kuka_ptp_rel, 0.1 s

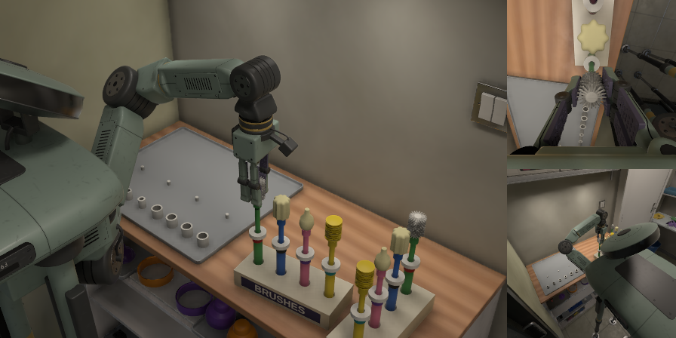R joints -36 120 55 109 48 108 -8, 516 -183 235, 0 0 -100, -99 -15 0, 30. Torso joints 591. Base. Camera -240 -874 993, 60 56 -57, 67 -74 -2

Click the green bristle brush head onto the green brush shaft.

PTP_REL {A1 -0.10, A2 -0.35, A3 0.31, A4 0.68, A5 0.31, A6 -0.46, A7 -0.15}
GRIP(0.4)
